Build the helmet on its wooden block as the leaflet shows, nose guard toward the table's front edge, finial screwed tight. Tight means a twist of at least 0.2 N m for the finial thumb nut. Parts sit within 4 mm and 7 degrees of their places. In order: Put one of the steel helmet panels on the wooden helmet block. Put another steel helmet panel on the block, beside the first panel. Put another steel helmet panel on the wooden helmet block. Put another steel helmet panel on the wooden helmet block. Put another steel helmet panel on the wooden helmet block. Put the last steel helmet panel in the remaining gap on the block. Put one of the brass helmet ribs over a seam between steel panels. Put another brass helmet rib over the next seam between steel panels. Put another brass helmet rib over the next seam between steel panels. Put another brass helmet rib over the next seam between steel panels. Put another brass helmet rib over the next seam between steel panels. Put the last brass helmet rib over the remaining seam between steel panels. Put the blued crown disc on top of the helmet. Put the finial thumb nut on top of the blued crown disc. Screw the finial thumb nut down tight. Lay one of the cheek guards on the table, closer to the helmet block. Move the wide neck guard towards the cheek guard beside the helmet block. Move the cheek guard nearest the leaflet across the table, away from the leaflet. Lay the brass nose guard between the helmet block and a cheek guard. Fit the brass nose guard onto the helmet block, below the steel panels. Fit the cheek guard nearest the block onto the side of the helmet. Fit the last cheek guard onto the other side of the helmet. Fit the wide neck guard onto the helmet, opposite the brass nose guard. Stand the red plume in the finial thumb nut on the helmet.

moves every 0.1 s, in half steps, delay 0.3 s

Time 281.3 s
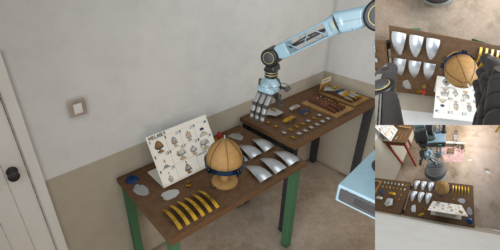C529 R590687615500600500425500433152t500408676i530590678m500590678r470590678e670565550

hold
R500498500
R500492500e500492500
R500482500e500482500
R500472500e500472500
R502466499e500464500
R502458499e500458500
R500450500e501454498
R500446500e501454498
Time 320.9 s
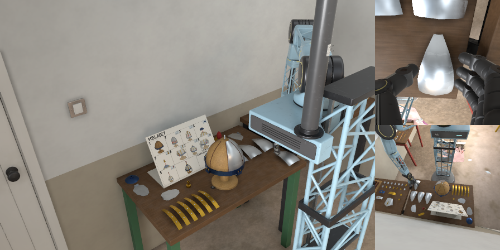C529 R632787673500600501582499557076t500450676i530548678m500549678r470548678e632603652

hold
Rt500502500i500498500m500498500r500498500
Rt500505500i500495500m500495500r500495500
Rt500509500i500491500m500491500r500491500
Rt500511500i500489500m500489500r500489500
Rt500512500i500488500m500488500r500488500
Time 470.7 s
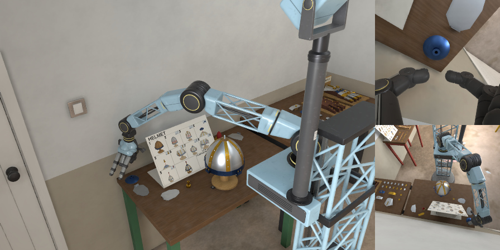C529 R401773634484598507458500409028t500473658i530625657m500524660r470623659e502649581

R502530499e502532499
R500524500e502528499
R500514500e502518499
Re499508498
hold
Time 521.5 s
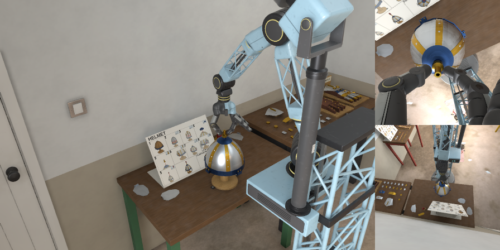C529 R536716620500600500599500516022t500476676i530625657m500522679r470625657e581570546

R500500500500412500500
R500500500500412500500
R500500500500410500500
R500498500500410500500
R500498500499412502500
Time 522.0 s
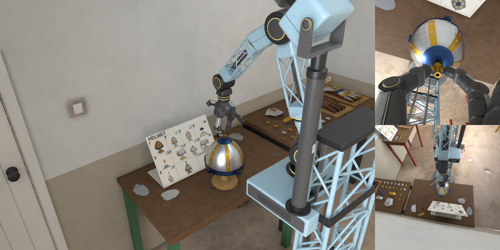C529 R536716620500600500558500582022t500476676i530625657m500522679r470625657e584569549

R501500502499412502500
R500500500500412500500
R498500501500412500500
R498500501500412500500
R500500500500412500500
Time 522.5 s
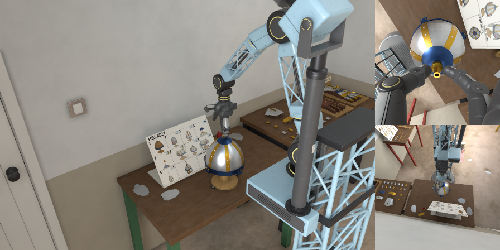C529 R536716620500600500482500598022t500476676i530625657m500522679r470625657e586569550

R500500500500412500500
R499498498500412500500
R502500499498412501500
R502500499498410501500
R500500500500410500500
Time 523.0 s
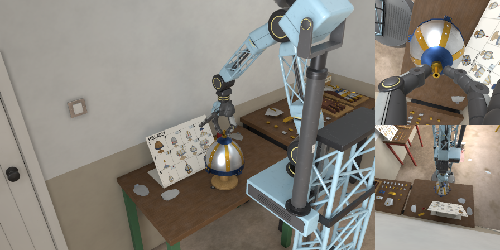C529 R535716620500600500417500556022t500476676i530625657m500522679r470625657e588569552

R500500500500412500500
R500500500500412500500
R500500500500412500500
R500500500500412500500
R501500498498412501500
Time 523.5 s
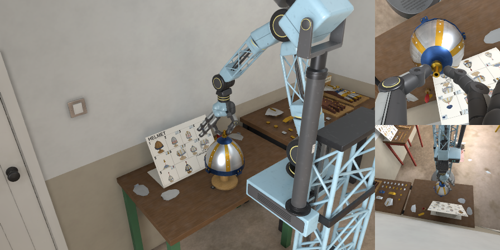C529 R536716619500600500402500479022t500476676i530625657m500522679r470625657e589569553

R502500499498412501500
R501500502500412500500
R500498500501412502500
R499500498501410502500
R502500499500410500500
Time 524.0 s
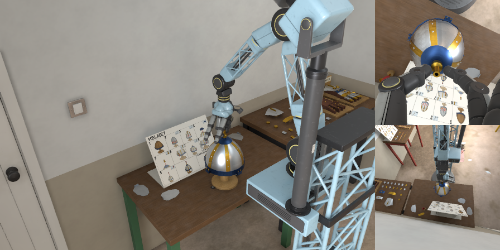C529 R536716619500600500446500416022t500476676i530625657m500522679r470625657e591569555

R502500501500412500500e501500502
R500500500500424500500
R500500500500442500500
R500500500500466500500
hold
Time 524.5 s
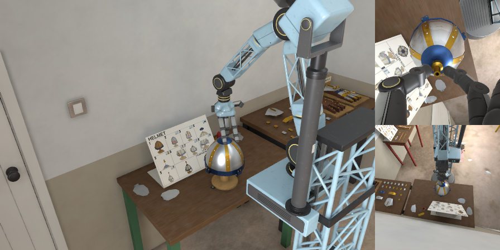C529 R536716619500600500523500403022t500476676i530625657m500522679r470625657e593569556

hold
hold
Rt500502500m500496499
Rt500505500m500494499
hold
Rt500505500m500495500
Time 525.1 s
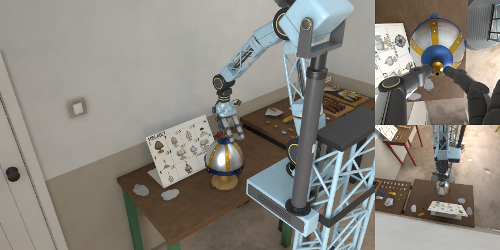C529 R536716619500600500542500409022t500476676i530625657m500522679r470625657e593569556

Rt500505500m500496500
Rt500505500m500496500
Rt500501499m500498499
Rt500504498i500498502m500492497r500498502
Rt500508496i500494505m500487494r500494505
Rt500509496i500490508m500486494r500492507
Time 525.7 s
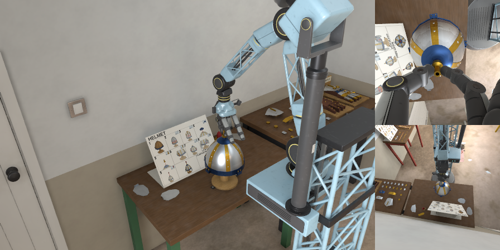C529 R536716619500600500542500409010t500482676i530625657m500515678r470625657e593569556

R500500500500506500500t500509497m500485494r500492506
R500500500500524500500i500492506r500492506
R500500500500546500500t500509497i500492505r500492506
R500500500500568500500i500492505r500492505
R498500501500582500500i500492505r500492505
R498500501500588500500i500492505r500494504
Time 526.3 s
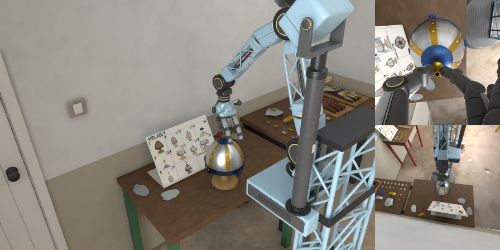C529 R536716619500600500536500407008t500483676i530615665m500514678r470615665e593569556

R500500500502588499500i500492505r500493504
R500500500502588499500i500493504
R498500499500588500500r500497502
R498500501500590500500r500497501
R498500501500590500500
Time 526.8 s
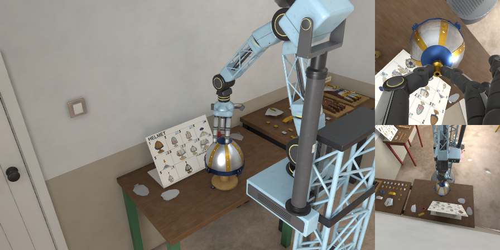C529 R536716619500600500467500406008t500483676i530602673m500514678r470605672e591569555

R499498498500588500500
R500498500500588500500i500498500r500497501
R498500501500588500500r500496502
R498500499500590500500
R498500499499590498500i500498501m500487494
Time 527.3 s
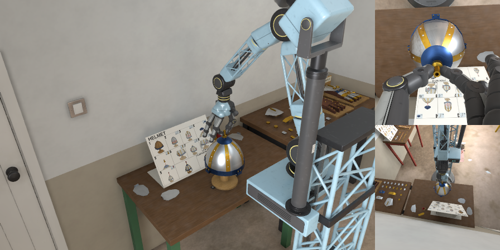C529 R536716620500600500409500458007t500483676i530598675m500513678r470599675e590569554

R498500499499588498500
R498500499502588499500
R499500498502588499500
R498500499500588500500
R498500501500590500500
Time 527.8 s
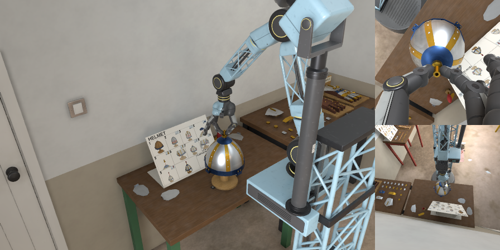C529 R536716620500600500406500535007t500482676i530595676m500513678r470595677e588569553

R498498501500590500500
R498498499500590500500
R498500501500588500500
R498500499500588500500e489502488
R498498499500588500500
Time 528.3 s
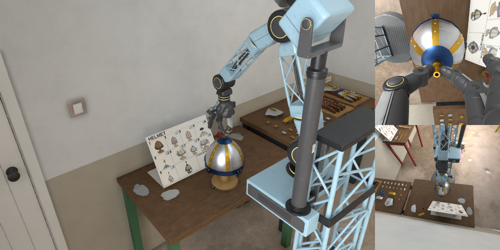C529 R536717620500600500460500592007t500483676i530594676m500513678r470595677e587569551

R498500499500590500500
R498500501500590500500
R498500501500588500500
R498500501500588500500
R498500501500588500500
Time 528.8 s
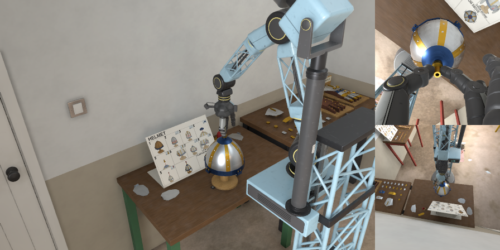C529 R536717620500600500538500593007t500483676i530594676m500514678r470595677e585569549

R500500500500590500500
R500500500500590500500
R500500500500590500500
R500500500499588498500
R500500500499588498500
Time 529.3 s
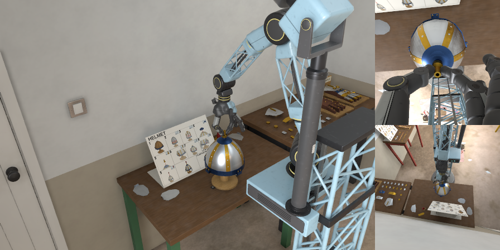C529 R536717620500600500593500538007t500484676i530594676m500514678r470595677e583570547

R498500499500580500500
R499500498500562500500
R500500500500540500500
hold
hold
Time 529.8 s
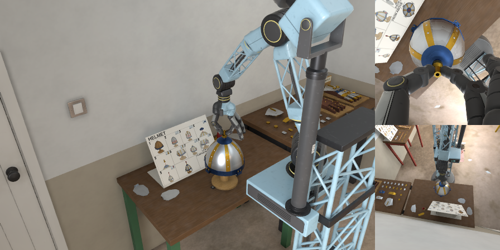C529 R536717619500600500592500462007t500484676i530594676m500514678r470595677e580570546

Rt500506498m500489496
Rt500503499i500501499m500493498r500501499
Rt500500501m500497499r500503498
Rt500484506i500499500m500513504r500510495
Rt500455508i500498501m500535507r500517491
Rt500438503i500496502m500568502r500521487
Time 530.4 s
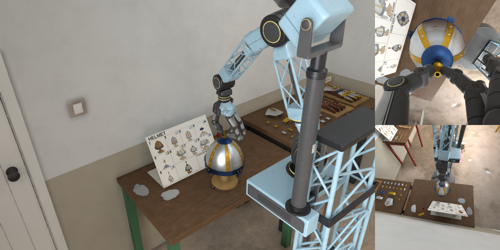C529 R536717619500600500584500446008t500484676i530594676m500514678r470595677e579570545

Rt500444497m500561497r500518488
Rt500459492r500514489
Rt500477493m500519494
Rm500508497
hold
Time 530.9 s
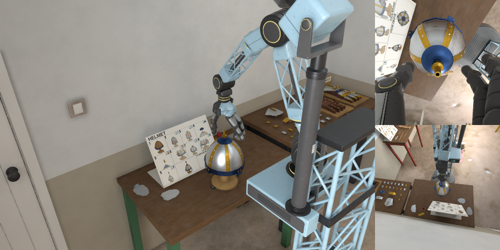C529 R536717619500600500584500446118t500431683i530592677m500572684r470616664e579570545

R500500500500490500500t500500498i500496500m500497499
R500500500500470500500t500505499i500492500m500493500
R500502500500446500500t500508499i500490500m500490500
R499504498500428500500t500510500i500490500m500490500
R501504498500420500500t500510500i500490500m500490500
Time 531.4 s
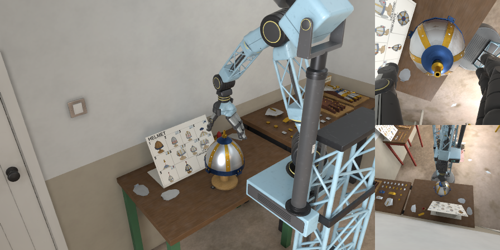C529 R536717619500600500586500448152t500410677i530590678m500589678r470624657e579570545

R502504499501418502500t500508500i500489500m500490500
R502504499499418502500t500507500i500489500m500489500
R502504499498418501500t500506500i500489500m500489500
R500504500500418500500t500506499i500489500m500489500
R502504501500418500500t500507499i500488500m500489500
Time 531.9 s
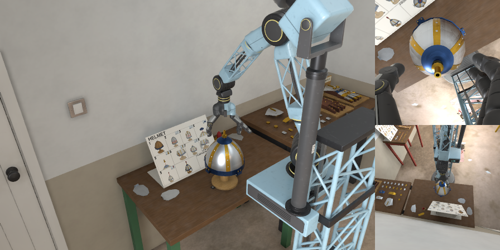C529 R536717619500600500600500507127t500423676i530573678m500573678r470624657e581570547

R502504501500418500500t500508499i500488500m500488500
R502504501500418500500t500509500i500488500m500488500
R502504501501416502500t500509500i500488500m500488500
R502504501501416502500t500510500i500488500m500489500
R502504501500418500500t500510500i500488500m500489500
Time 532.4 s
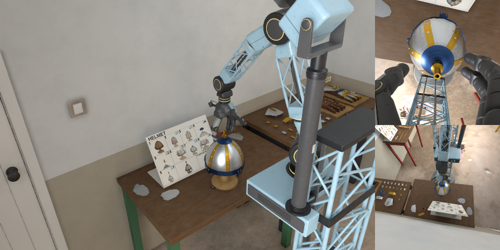C529 R536719619500600500569500573101t500432676i530556678m500556678r470624657e583570550

R501504502500418500500t500510500i500488500m500488500
R501504504498418501500t500510500i500488500m500488500
R501504504498418501500t500511500i500489500m500488500
R499504504500418500500t500512500i500495500m500495500
R499502502500418500500t500512500i500496500m500495500
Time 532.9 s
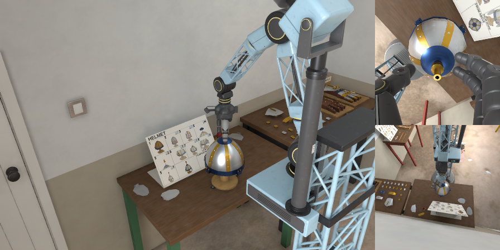C529 R537720620500600500501500600071t500445676i530539678m500540678r470624657e585570552

R499502502500418500500t500512500
R499502504500418500500t500512500
R497500505501416502500t500503499i500496499m500497499
R497500503501416502500t500511497i500490497m500490497r500495504e501500504
R496500501500418500500t500502500i500500501m500501500r500500499
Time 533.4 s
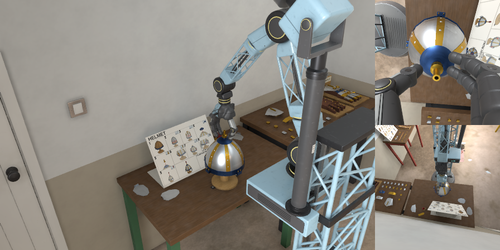C529 R536721621500600500433500574045t500460676i530529678m500528678r470624657e586570555

R496500501500418500500t500502500i500501500m500501500r500501499
R495500503500418500500t500509498i500496499m500496499r500498502
R496498501500418500500t500501501i500503501m500503501r500502499
R494500500500416500500i500503501m500503501
R493500498500416500500
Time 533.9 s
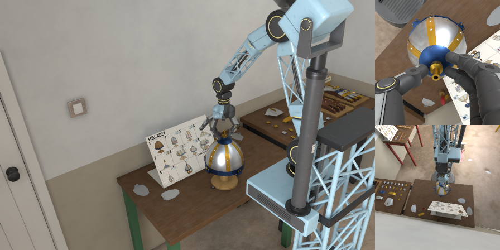C529 R535721621500600500400500509033t500469675i530525678m500525677r470623658e587570556

R495500497498418501500
R495498497500418500500
R495498497500418500500
R497500495500418500500
R497500495498418501500
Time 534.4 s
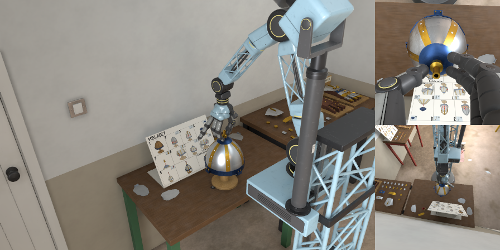C529 R534721621500600500421500439033t500471676i530527678m500527678r470625657e588571559

R498500494498416501500
R498500492501416502500
R500500492501418502500
R500500492500426500500
R500500494500440500500
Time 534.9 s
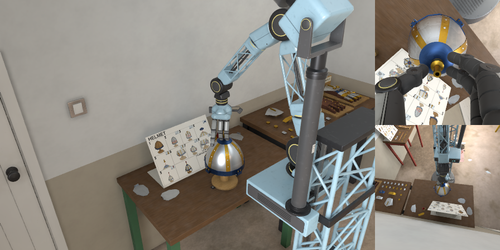C529 R533721620500600500483500401034t500470676i530527678m500527678r470625657e590571560

R501500496500460500500
R502500499500482500500
hold
R500500500
hold
